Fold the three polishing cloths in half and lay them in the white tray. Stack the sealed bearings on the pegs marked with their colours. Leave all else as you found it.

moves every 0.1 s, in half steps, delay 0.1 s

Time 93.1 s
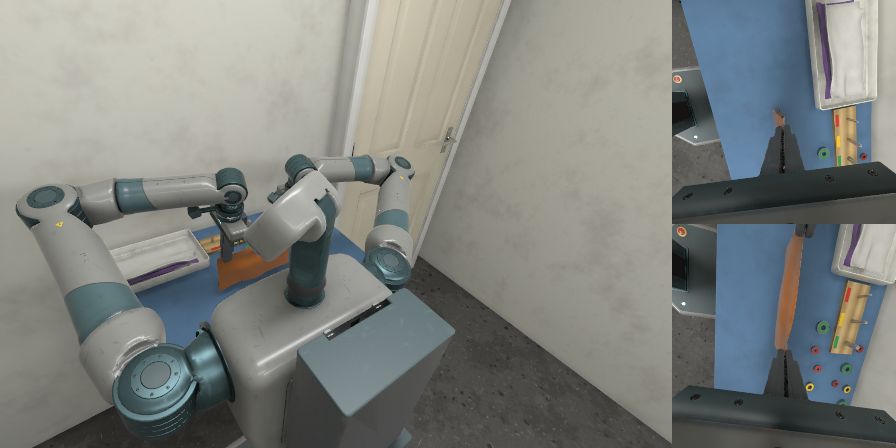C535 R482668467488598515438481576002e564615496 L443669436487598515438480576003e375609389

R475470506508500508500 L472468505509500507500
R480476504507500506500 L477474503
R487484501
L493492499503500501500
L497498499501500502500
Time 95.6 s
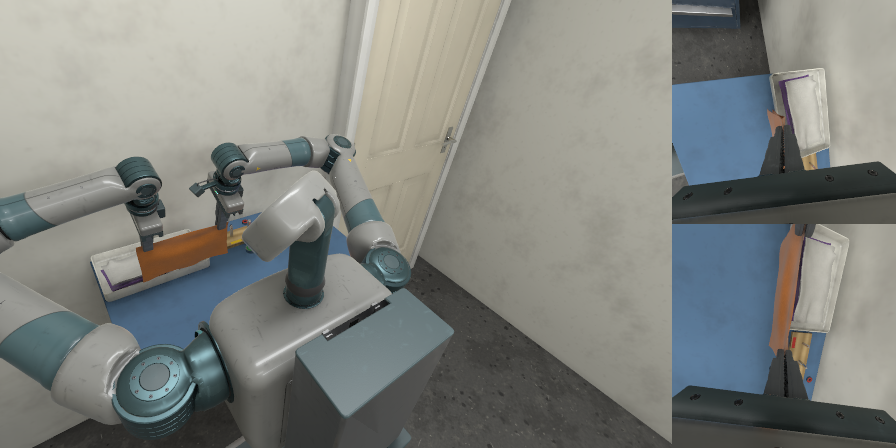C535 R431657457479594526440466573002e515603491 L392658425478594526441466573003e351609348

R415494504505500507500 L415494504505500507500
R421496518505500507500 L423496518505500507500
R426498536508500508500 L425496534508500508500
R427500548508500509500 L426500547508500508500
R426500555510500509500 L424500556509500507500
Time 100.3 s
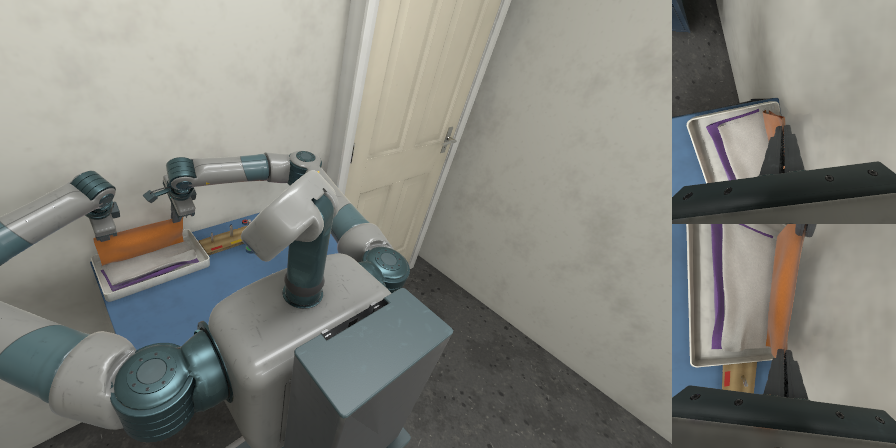C535 R391674479468587539445450567002e492616484 L352674448468586539445450567003e347624341

R524530475 L523528473
R525528472 L523528473
R525528472 L523526473
R525526472 L524526475
R526528474e503510503 L525526472
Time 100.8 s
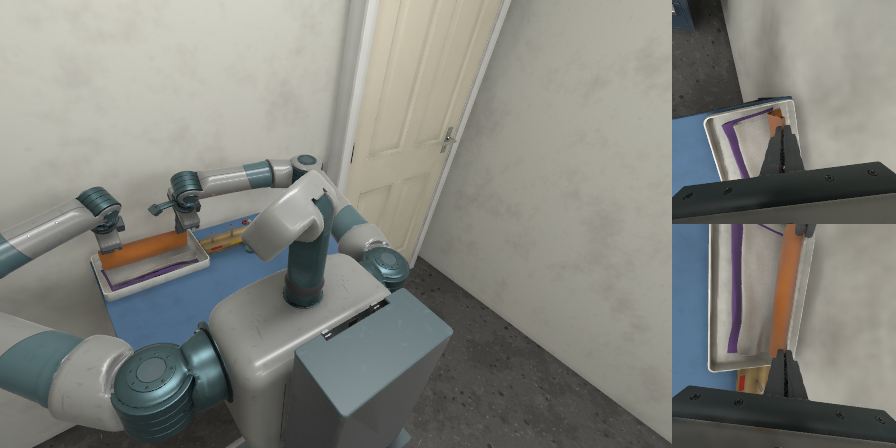C535 R395680474468587539445450567002e493619485 L356680442468586539445450567003e346628337

R524528475 L525528472
R524528475 L525528472
R523528473 L524526475e497508488
R526528474 L524528475
R525526472 L523526473
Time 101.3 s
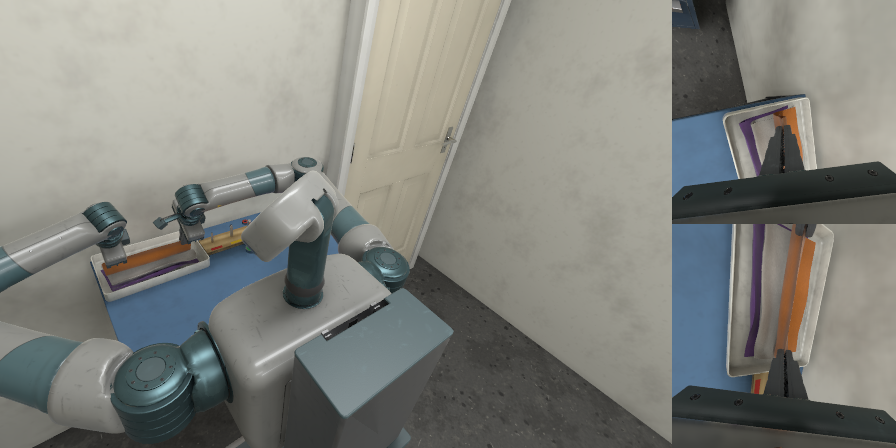C535 R400687468468587539445450567002e494622486 L361686437468586539445450567003e346631334

R524524475 L523524473
R522520475 L521522474
R521518478 L521518478
R518514481 L518514481
R515510485 L513508486
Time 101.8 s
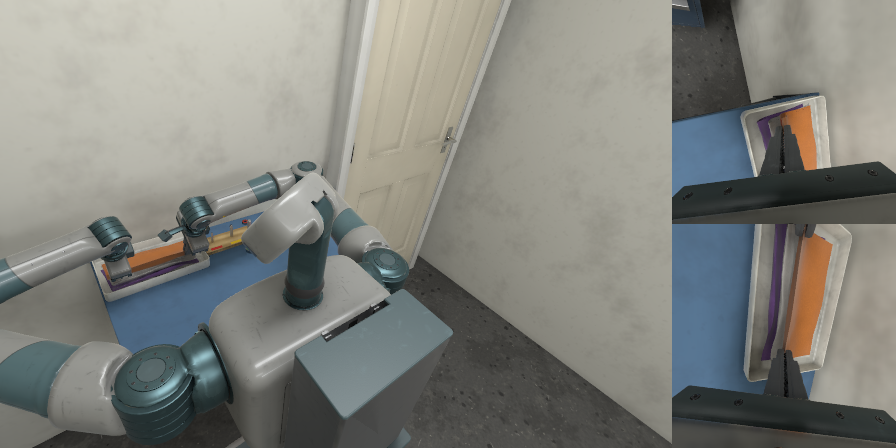C535 R404692463468587539445450567002e495625486 L365692431468586539445450567003e345633331

R509506492 L509504490
R507502495
hold
hold
hold
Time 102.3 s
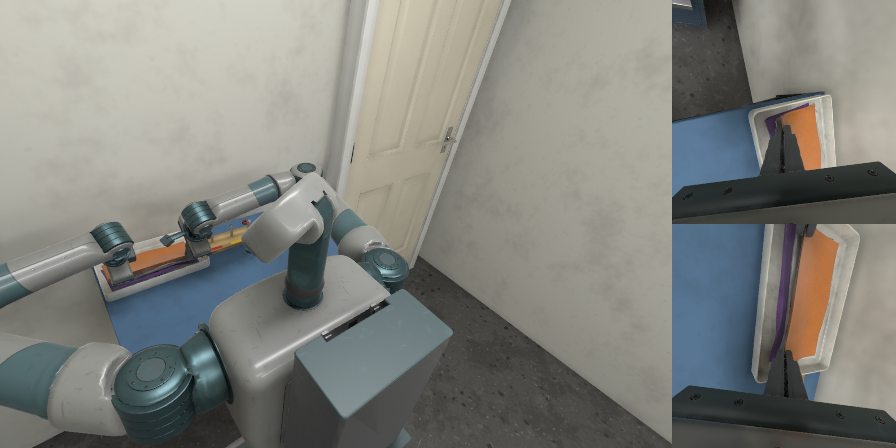C535 R406694461468587539445450567002e495626486 L367693429468587539445450567003e345634330

R503496501500500500516 L502498499500500500515
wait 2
R502498499
L504496500
R503494497 L504494498
R505492496 L506490498
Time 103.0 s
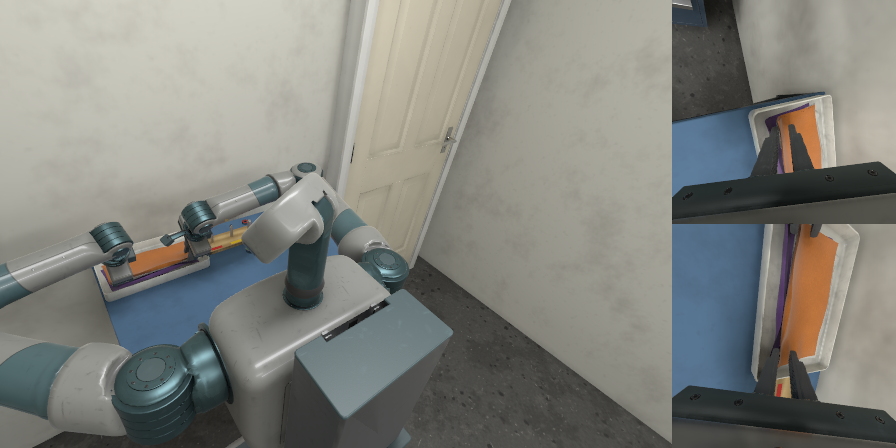C535 R406693461469587539445450567018e495626486 L367693429468587539445450567018e345634330

hold
R504494498
hold
hold
hold
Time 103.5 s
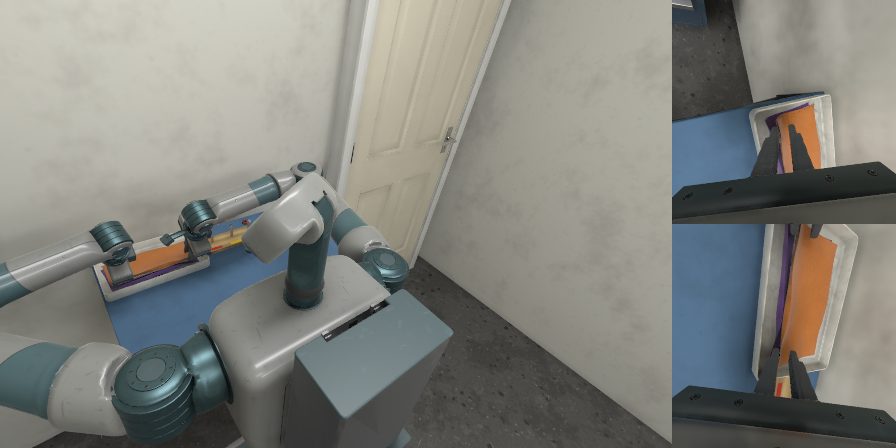C535 R406692461469587539445450567018e495625486 L367693429468587539445450567018e345634330

R504492498 L504490498
R505484496497500499500 L506484498497500499504
R506476493497500497500 L507474495497500497500e502480504
R507470491494500496504 L508470494494500496500
R511466489494500496500 L509466492493500494500
R514466487493500494500 L510468487493500494500
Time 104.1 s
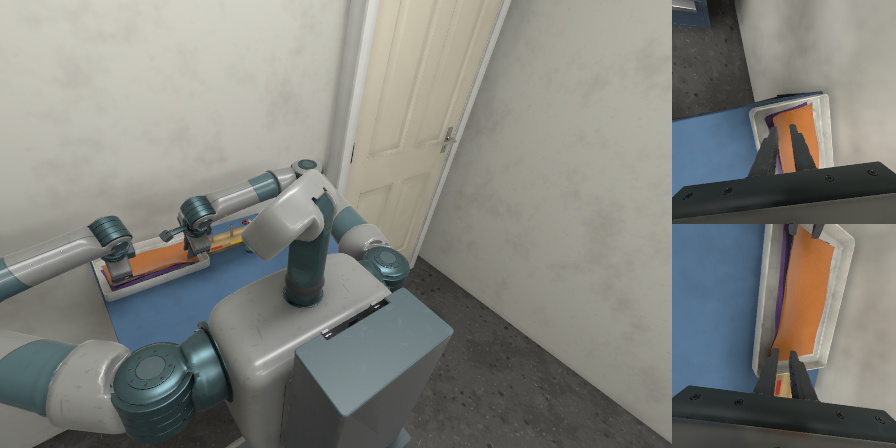C535 R407689460470588537444452568023e495622486 L368689428469588537445452568022e345631330

R515466489495496493500 L512466486493500494500
R517472489494492492500 L514470481493500494506
R521478489498480490500 L516474476493500494500
R528482490501468487505 L518480471493500494506
R534484492503458486500 L517482464493500494500
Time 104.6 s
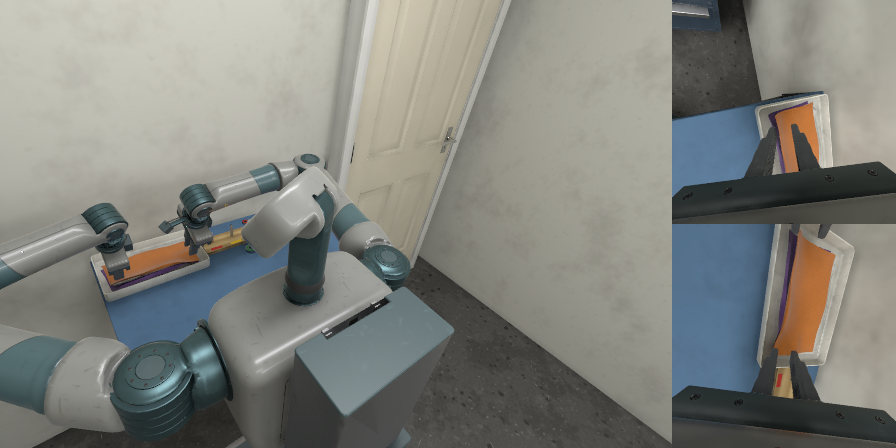C535 R410683457473591532439458567022e496618486 L370683425473591533443458570028e345627330

R539486494505456485506 L518482460491500495507
R544488496505456485500 L520484455491500495500
R547490498505456485504 L521486452493500494506
R550492500503456486500 L518488449493500494500
R548494501503456486500 L518490449493500494506
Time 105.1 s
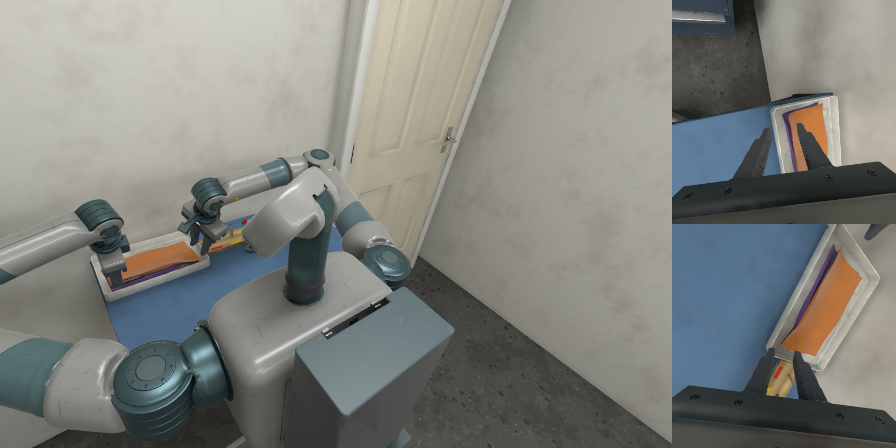C535 R417681456474593527417464543034e503615489 L373680417477593528441464572047e345624326

R548494501505456485500 L516492452493500494500
R546496500505456485506 L518494455493500494506
R546498500504456483500 L516494456493500494500
R544500501504456483500 L514494457493500494506e501492478
R544500501505456485500 L514494457494500496500e502492480
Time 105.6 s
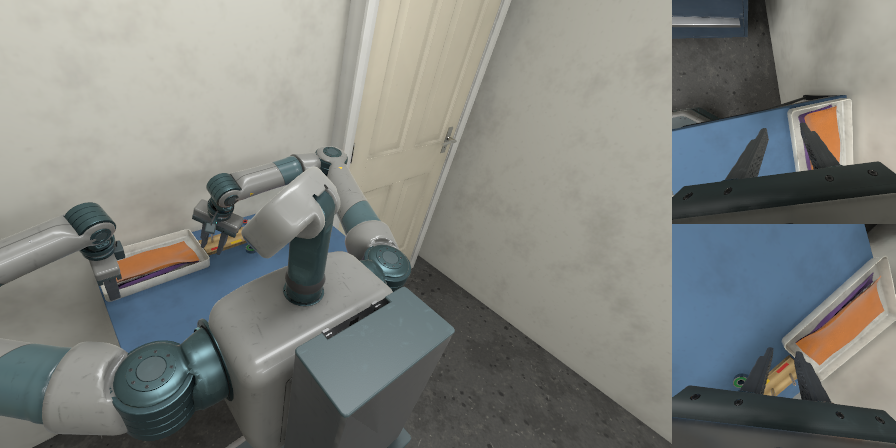C535 R427680456476595521405473512040e512613492 L376679407481595524440470574059e344623319

R544500501503456486505 L513494460494500496506e501490478
R545500503503456486500 L513494460494500496500
R543502504505456485503 L513496460493500494506
R545502503505456485500 L513496460494500496500
R545502503505456485503 L512496458494500496506
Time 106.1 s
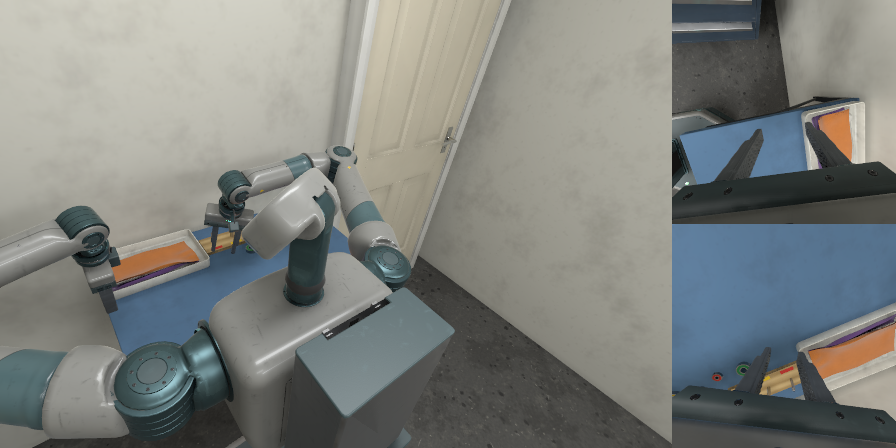C535 R436680457480597516403484480048e519612494 L379678398484597520439475575077e345622313

R545502505505456485500e528494505 L511496460494500496500
R544504507505458485500e526494504 L511496460493500494504
R540506507503460486500 L509498466494500496500
R536506504503466488503 L508498468494500496503
R530506505502472490500 L507498475
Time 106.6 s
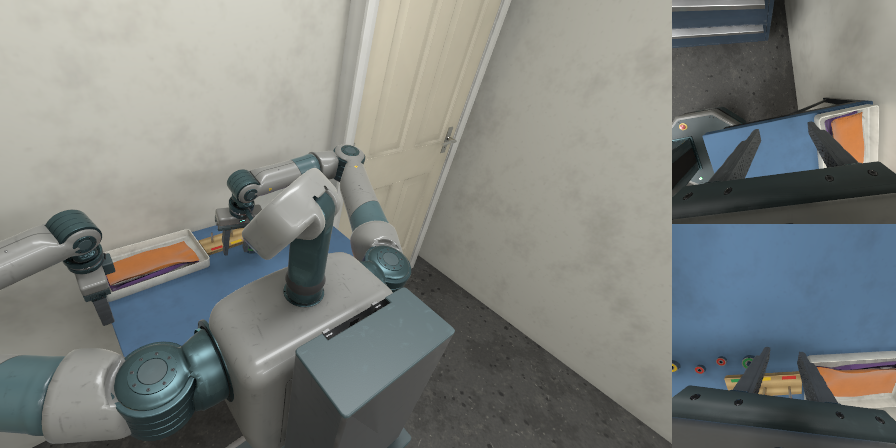C535 R445681458486598514414495449051e525611495 L381677389488598516438480576087e345621307

R525504502503478492500 L507498480497500497500
L505498487
R509500501501494497500
hold
hold
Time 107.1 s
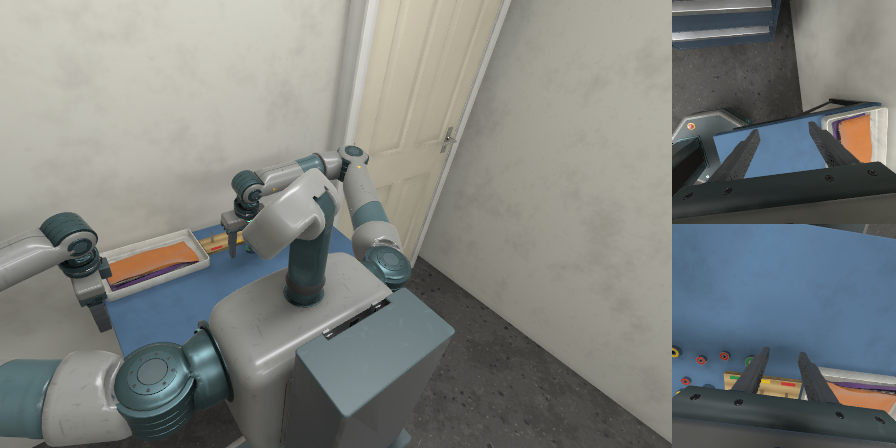C535 R449682459489598514422500437054e528611496 L381677386489598514438483576090e345622305

hold
B503497500
B512489500
B524477500
B534468500
B539464500
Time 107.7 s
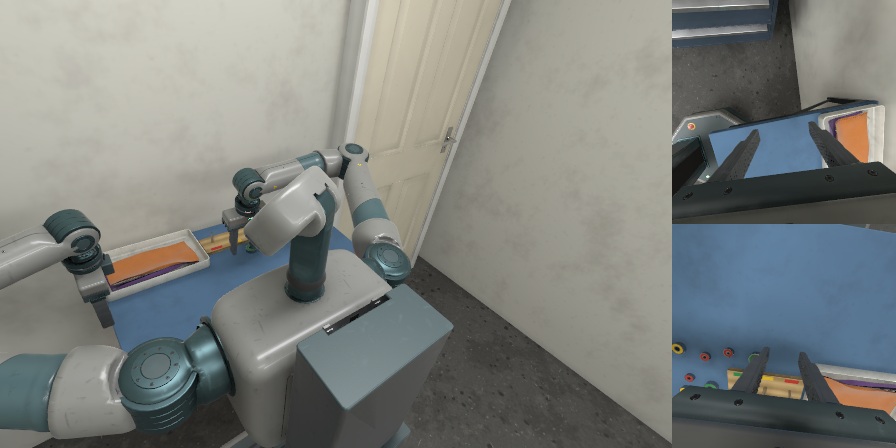C535 R449682464489598514422501437054e528612502 L382677391489598514438482576090e346622311

B537467500
B529474501
B516486501
hold
hold
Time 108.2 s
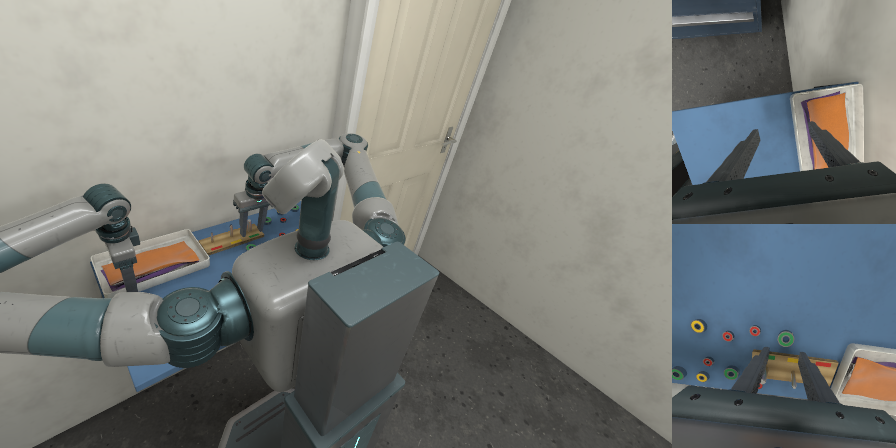C535 R451683488489599513423500437054e529611524 L383678414489599513438483576090e347621332

hold
hold
hold
hold
hold
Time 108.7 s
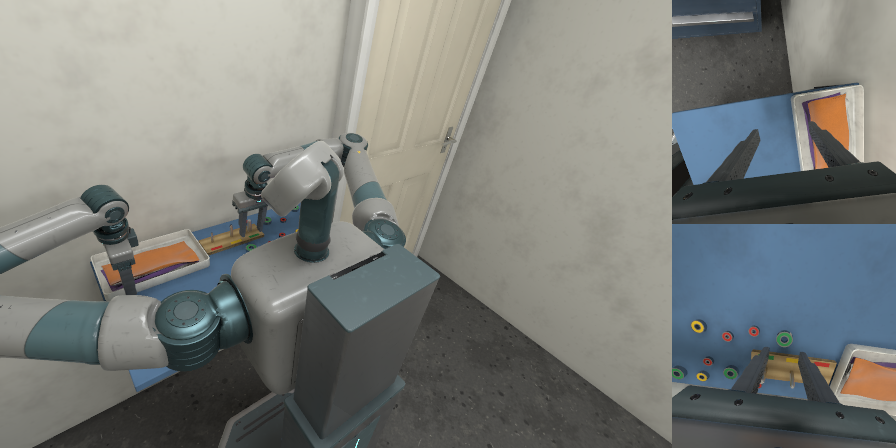C535 R451683486489598514422500437054e529611523 L383678413489599513438483576090e347622332

hold
hold
hold
R502502499
R504520498
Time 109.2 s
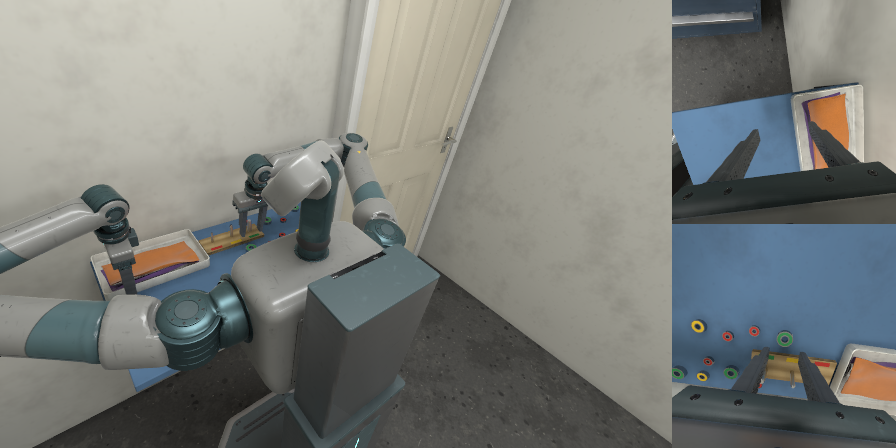C535 R451682486489598514422500437054e529611523 L383677413489598513438483576090e347622332

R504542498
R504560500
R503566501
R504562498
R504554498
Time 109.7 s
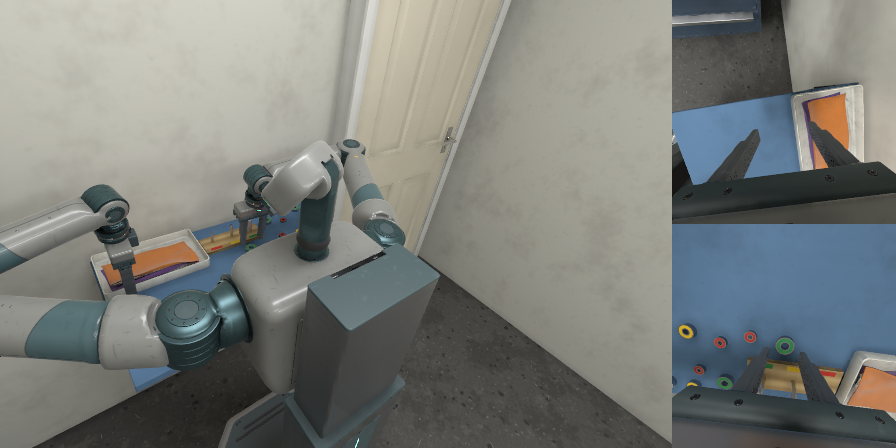C535 R451693486489598514422500437054e529617524 L383677413489599513438483576090e347622332

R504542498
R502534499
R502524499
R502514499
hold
